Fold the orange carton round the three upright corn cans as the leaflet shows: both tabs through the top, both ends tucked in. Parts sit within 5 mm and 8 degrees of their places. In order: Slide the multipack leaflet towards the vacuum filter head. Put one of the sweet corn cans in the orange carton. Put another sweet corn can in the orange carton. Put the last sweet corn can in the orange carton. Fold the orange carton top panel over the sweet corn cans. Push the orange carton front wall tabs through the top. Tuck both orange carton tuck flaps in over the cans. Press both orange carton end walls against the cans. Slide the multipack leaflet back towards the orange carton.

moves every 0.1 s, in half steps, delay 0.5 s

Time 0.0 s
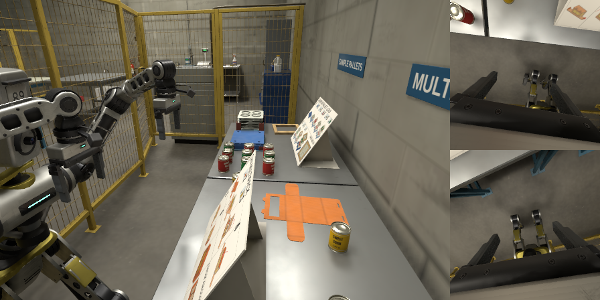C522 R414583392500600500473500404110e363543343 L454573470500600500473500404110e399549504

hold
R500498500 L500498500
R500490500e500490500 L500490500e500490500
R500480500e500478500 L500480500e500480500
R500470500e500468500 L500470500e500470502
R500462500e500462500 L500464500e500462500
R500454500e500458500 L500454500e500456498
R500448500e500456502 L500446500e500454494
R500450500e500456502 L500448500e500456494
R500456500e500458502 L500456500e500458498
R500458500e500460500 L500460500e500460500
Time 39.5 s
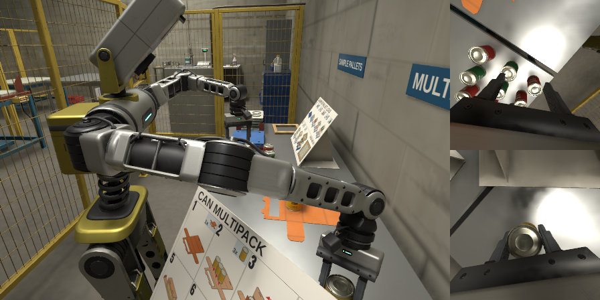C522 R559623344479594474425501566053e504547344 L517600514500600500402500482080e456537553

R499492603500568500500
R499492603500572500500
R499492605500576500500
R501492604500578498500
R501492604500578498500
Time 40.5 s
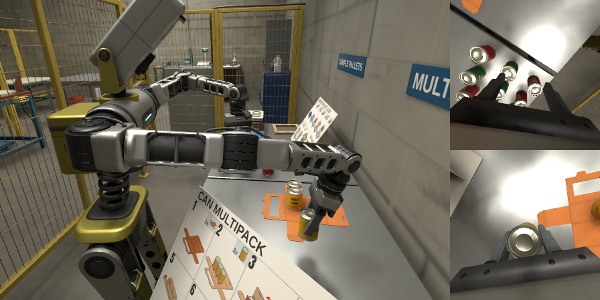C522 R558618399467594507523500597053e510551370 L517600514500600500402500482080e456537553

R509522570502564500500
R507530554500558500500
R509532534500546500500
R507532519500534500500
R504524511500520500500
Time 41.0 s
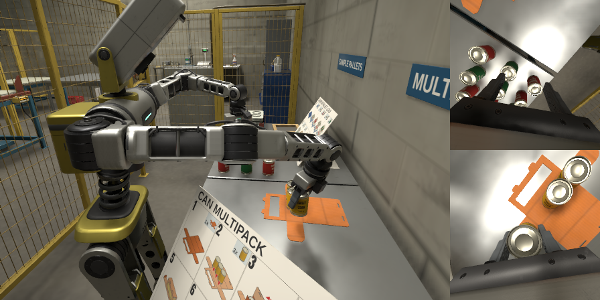C522 R559617426479594526580501560053e510548375 L517600514500600500402500482080e456537553

R501514506
R502506502
R500502500
hold
hold
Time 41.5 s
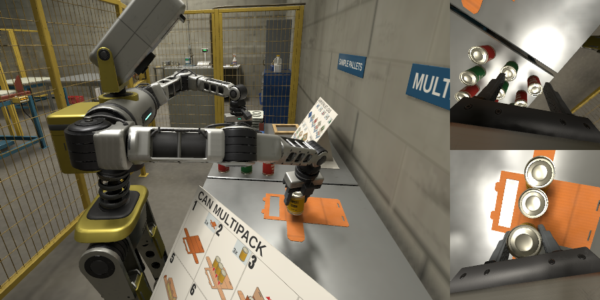C522 R561625437492594533598501521053e509551378 L517600514500600500402500482080e456537553

R500496500
R502494500
R501494504
R502496511
hold
R499500504
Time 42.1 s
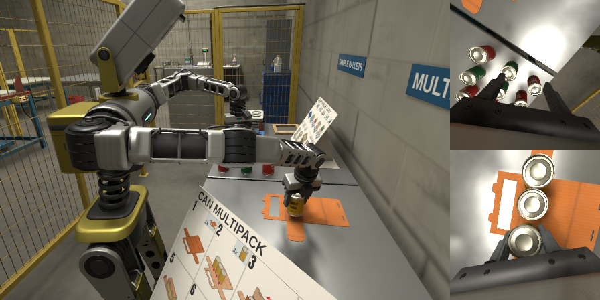C522 R561627438493594533598501520053e509552379 L517600514500600500402500482080e456537553

hold
hold
R500502500
R500504500
R500506500
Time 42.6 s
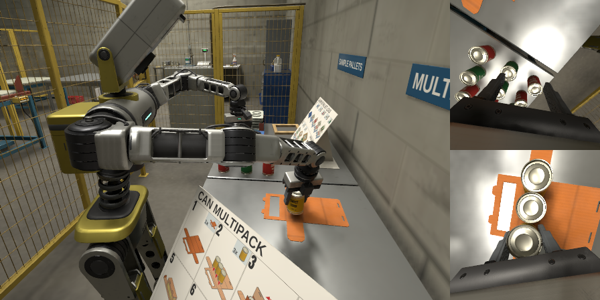C522 R561626439493594533598501520053e509552381 L517600514500600500402500482080e456537553

R500508500
R500508500
R500508500
R500506500
hold
hold
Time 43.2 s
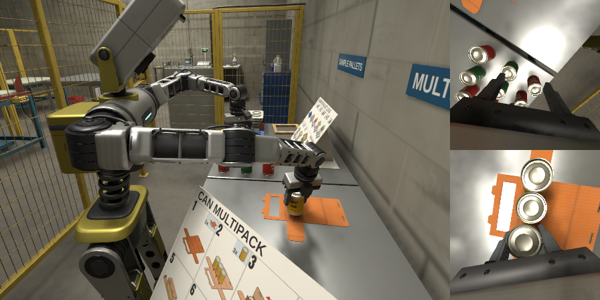C522 R561627439493594533598501520053e509553381 L517600514500600500402500482080e456537553

hold
R500500500500500500526
hold
hold
hold
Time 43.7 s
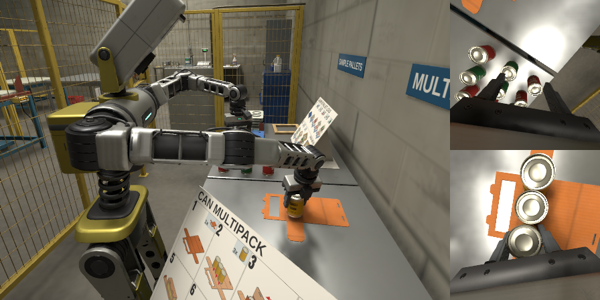C522 R561629439493594533598501520053e509554382 L517600514500600500402500482080e456537553

R500500500
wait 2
R501490496
R501478492
R504468490
R502464490
R502460488
R500456486500498500500
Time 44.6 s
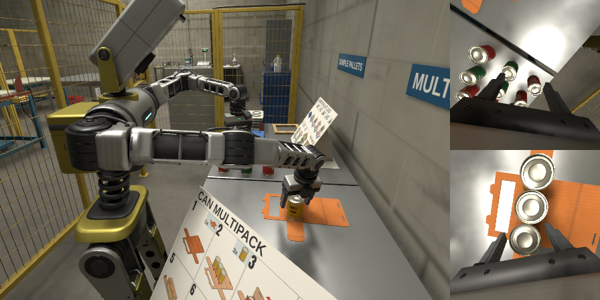C522 R561629439493594533598501520079e509554382 L517600514500600500402500482080e456537553

R488456488500490498500
R471460491501478496500
R454476497499462494500
R445492503499450492460
R440504508500442490460
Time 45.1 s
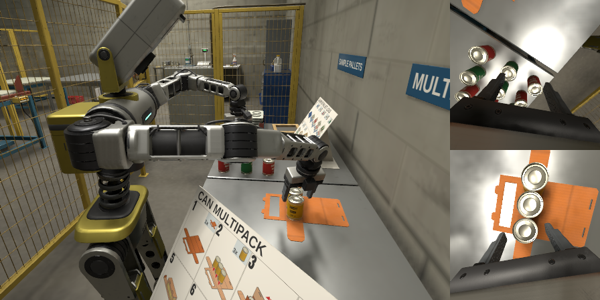C522 R562620436493594533598500520079e510548378 L517600514500600500402500482080e456537553

R442508511500438490473
R443512517500434490500
R446516520502430488500
R447520524502426488500
R453522529500424488500
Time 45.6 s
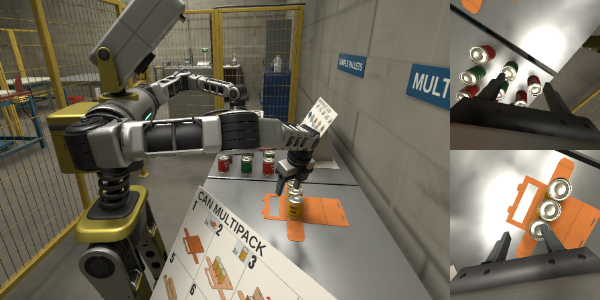C522 R551613435489595530587495549046e510540370 L517600514500600500402500482080e456537553

R458524534500424486500e501504543
R466526537500422486500e499508546
R477528539500422486500
R491528541500422486500
R515524535500422486500
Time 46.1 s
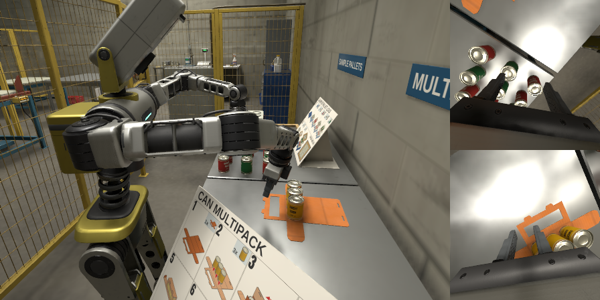C522 R537617440482596521538487591035e510541370 L517600514500600500402500482080e456537553

R532518527500424486500
R540518519500428486500
R536520514500430488500
R529522509500432488500
R521526507502436488500
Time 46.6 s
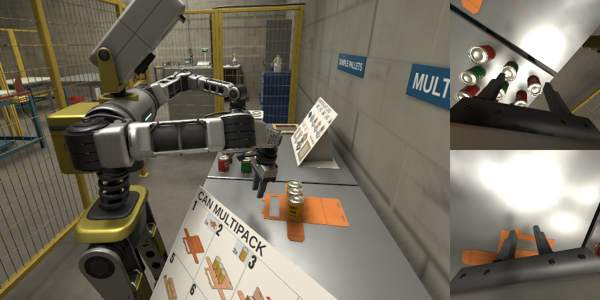C522 R531624450485598508466487593035e509545383 L517600514500600500402500482080e456537553

R514526502502442488500
R508524501502448490500
R504520499499462492500
R500516500501478496500
R500512500500490498500
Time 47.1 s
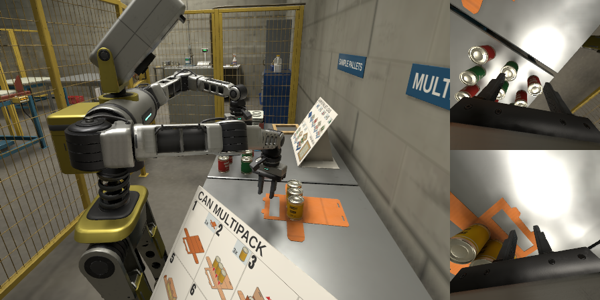C522 R540629455493600501415494552035e506552396 L517600514500600500402500482080e456537553

R500508500
hold
hold
hold
R502512500
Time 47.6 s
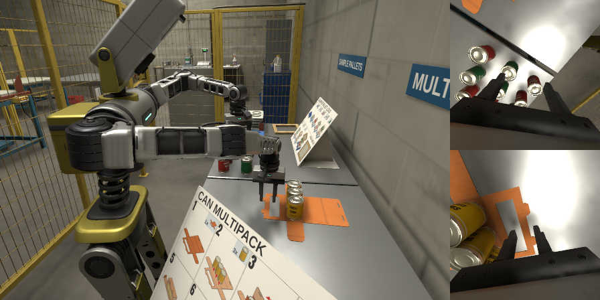C522 R541635455500600500402499519035e505555397 L517600514500600500402500482080e456537553

R502522500
R500522500
R500514500
R500510500
R500508500
hold
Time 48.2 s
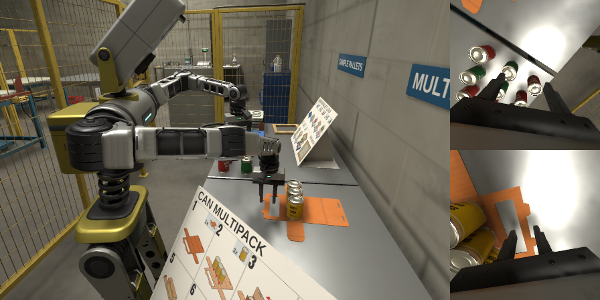C522 R541637455500600500402500519035e505556398 L517600514500600500402500482080e456537553

hold
R500506500500500500478
hold
hold
hold
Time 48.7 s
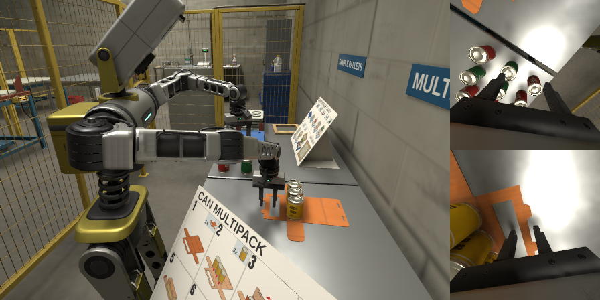C522 R541640455500600500402500519035e504559399 L517600514500600500402500482080e456537553

R500506500500500500494
hold
hold
R500502500
R500498500
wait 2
R496498499
R492498499500496500500
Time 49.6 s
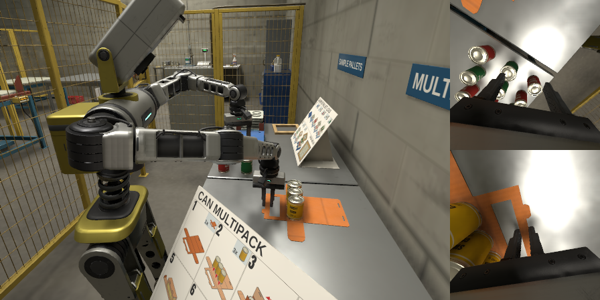C522 R541640455500600500402500519017e504559399 L517600514500600500402500482080e456537553

R484498497500494500500
R478500496500492500500
R474500496500490500500
R471500493500488502500
R467500493500486502500
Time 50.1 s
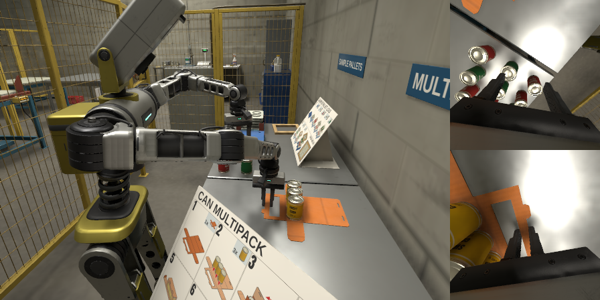C522 R541640455500600500402500519017e504559398 L517600514500600500402500482080e456537553

R464500494500486500500
R464500494500486500500
R465500492500486500500
R465500492500486500500
R467498493500486500500e505484495
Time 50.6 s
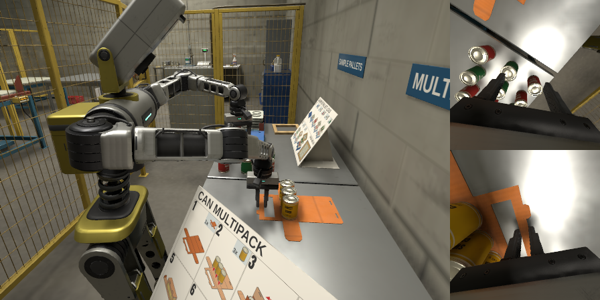C522 R534640453500600500400500509017e506556394 L517600514500600500402500482080e456537553

R466498495500484502500 Le498492500
R467498493498484502500
R465500492498486500500
R467500493500486500500
R467500493500484500500
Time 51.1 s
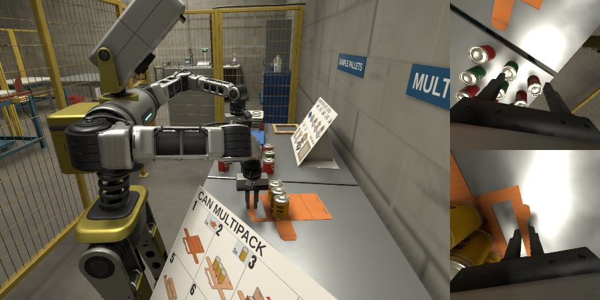C522 R525640452500600501400500496017e508553389 L517600514500600500402500482080e456537553

R468500495500484500500
R466500495500486502500
R466500495500486502500
R469500493500486500500
R469500493500486500500
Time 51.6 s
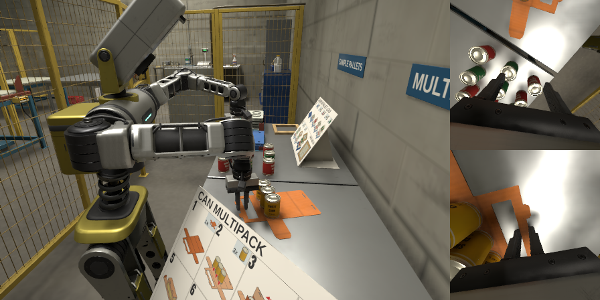C522 R516640450500600500402500482017e508550387 L517600514500600500402500482080e456536553

R471500493500486500500
R475500494500486500500
R478500496500488500500
R480500497500490502500
R484500497
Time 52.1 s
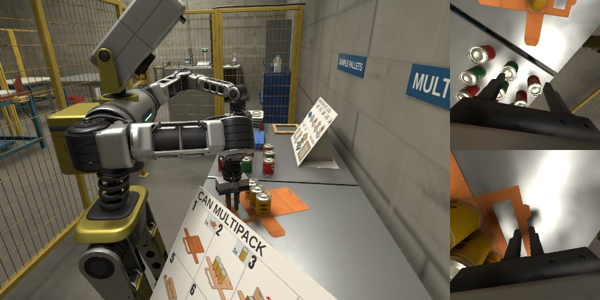C522 R508640448500600500405500469017e509548386 L517600514500600500402500482080e456536553

R490500498500496500500
hold
hold
hold
L521508485500478498460
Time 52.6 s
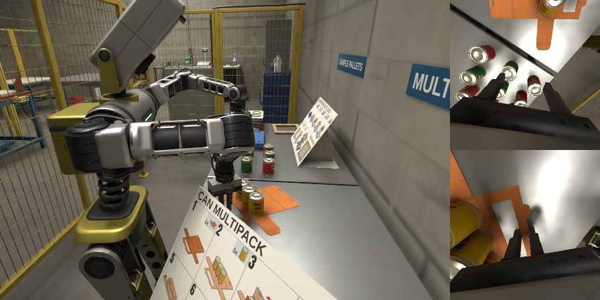C522 R501640447500600500409500460017e509547386 L517600514500600500402500482080e456536553

L544518467500456498460
R498500500 L565526450500444498460
L577532440499436496480
L586536435499430496500
L590536432499426496500
L592536430501422494500e588510417
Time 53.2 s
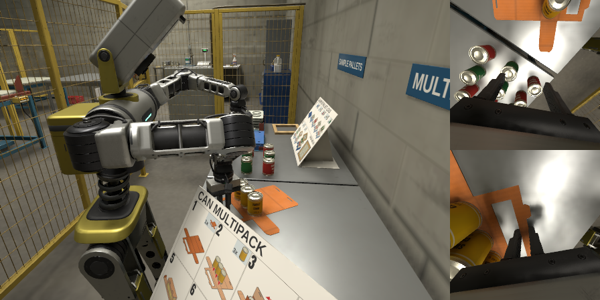C522 R501640447500600500409500459017e509547386 L518601513501600500403501475068e458536552

L590538430501420494500e582512408
L590540432499422494500
L586544435499424494500
L574552443501426496500
L558558457501430496500
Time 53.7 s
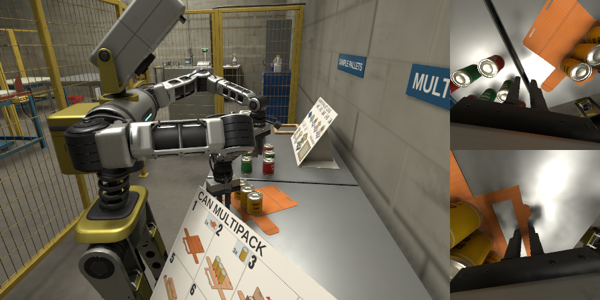C522 R500640447500600500409500459017e509547386 L539609498503600501434503425020e481536538

L534560475499438494500
L513556492501450494500
L504542501501470496500
L502526500500488498500e502508488
L502512502
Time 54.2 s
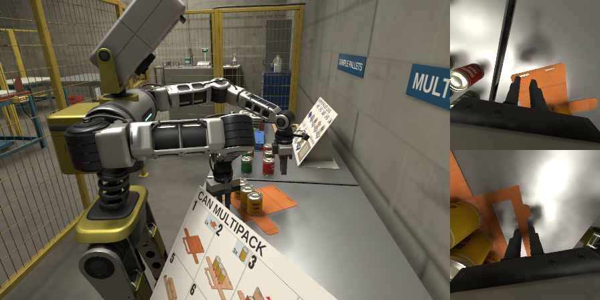C522 R500640447500600500409500459017e509547386 L562621480504600504500504400020e500544511

L500504500
hold
hold
R502500500500500500518 L501512496498502500500
R504500499 L499524492
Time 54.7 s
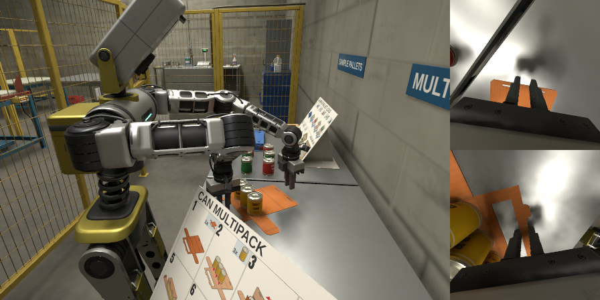C522 R500640447500600500409500459017e509547386 L566634477505600506537504407020e502553502

R504500499500502500500 L499526494500502500500
R502502498 L500520498
R500504500 L500512500
R500504500 L500508500
R500504500
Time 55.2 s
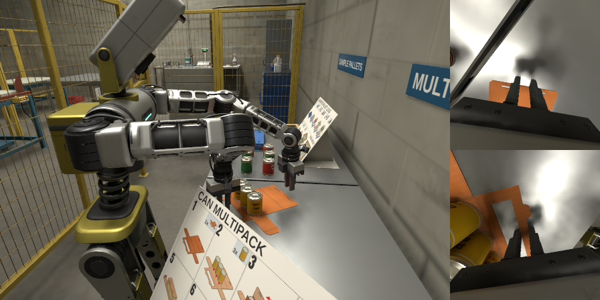C522 R500640447500600500409500459022e509547386 L566635476505600506537504407020e503554501

hold
R500504500500500500478
hold
hold
hold
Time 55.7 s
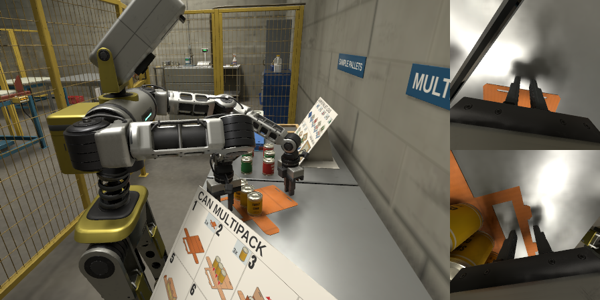C522 R501640446500600500409500459035e509547386 L566640476505600506536503407020e503557499

hold
R500504500500500500493
R500504500500500500504
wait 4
L496504497
R502502500 L494502497
L491502494
L488502496
L488502496
L490502496498500500500
